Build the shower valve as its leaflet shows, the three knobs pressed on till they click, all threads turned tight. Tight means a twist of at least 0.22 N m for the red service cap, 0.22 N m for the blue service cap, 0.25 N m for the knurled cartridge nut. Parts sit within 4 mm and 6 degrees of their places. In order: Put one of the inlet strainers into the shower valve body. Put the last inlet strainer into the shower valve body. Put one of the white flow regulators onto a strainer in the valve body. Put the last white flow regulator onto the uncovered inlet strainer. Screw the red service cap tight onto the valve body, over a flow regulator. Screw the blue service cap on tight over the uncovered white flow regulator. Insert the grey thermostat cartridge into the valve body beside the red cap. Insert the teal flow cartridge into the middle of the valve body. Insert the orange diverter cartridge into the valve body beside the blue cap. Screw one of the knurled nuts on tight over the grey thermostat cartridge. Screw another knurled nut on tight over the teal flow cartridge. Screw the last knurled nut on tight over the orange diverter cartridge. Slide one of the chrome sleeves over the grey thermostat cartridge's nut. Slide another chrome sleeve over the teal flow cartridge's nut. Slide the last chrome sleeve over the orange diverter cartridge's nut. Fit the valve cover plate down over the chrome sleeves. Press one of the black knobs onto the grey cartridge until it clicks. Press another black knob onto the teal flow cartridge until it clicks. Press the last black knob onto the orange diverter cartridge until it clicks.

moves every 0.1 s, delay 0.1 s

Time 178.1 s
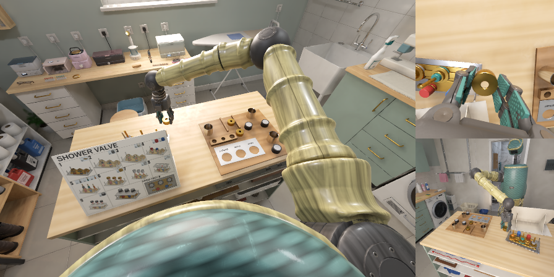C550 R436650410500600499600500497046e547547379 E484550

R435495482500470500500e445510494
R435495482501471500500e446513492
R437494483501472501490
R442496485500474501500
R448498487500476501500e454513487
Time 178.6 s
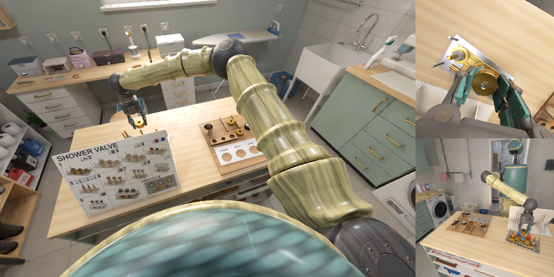C550 R402648400500600500587500549046e517554375 E484550

R457501489501480500500e462513487
R467504491501485500500e469513489
R478507495500491501500e480510492
R489509497500495501500e489507496
R496506499e496506499
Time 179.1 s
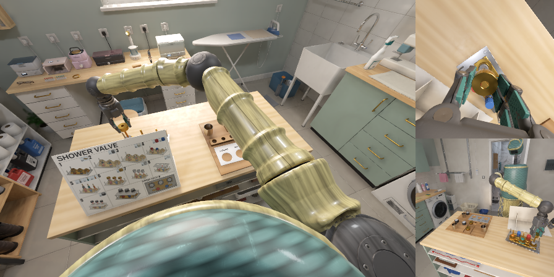C550 R384650395500600500570500572046e498560369 E484550

Re500502500
hold
hold
hold
hold
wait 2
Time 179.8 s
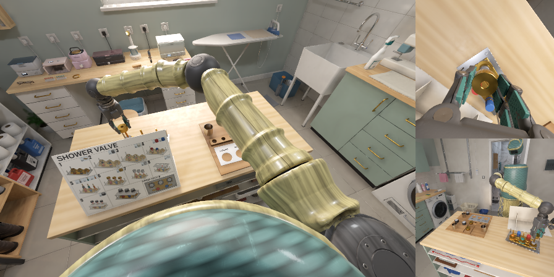C550 R383651395500600500569500572046e496562368 E484550

R501499500
hold
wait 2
R500504499
R501509498500499500500
R501510499
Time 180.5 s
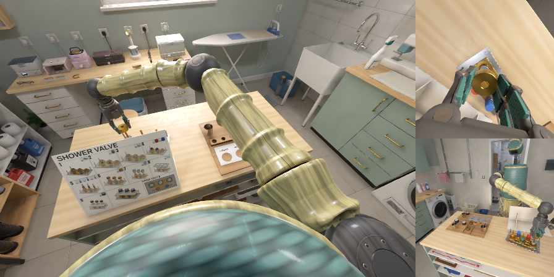C550 R383652395500600500569500572046e497562368 E484550

R500509500
R500508500
R500509499
R500512499
R500516499
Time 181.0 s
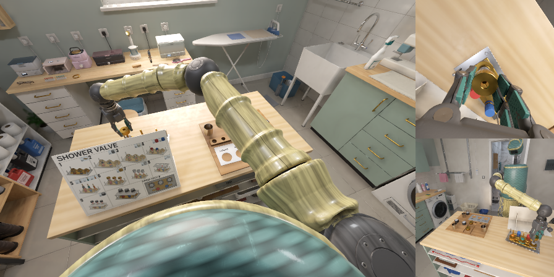C550 R383657394500600500569500573046e496565368 E484550

R500519500e498514500
R500521500
R500522500
R500519500
R500510500
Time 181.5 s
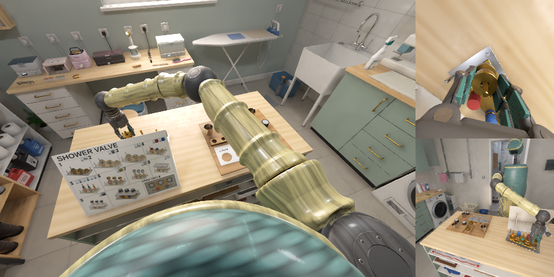C550 R383668394500600500569500573046e494571367 E484550

R500503499
hold
hold
R500503499501522500500
R500503499501544500500
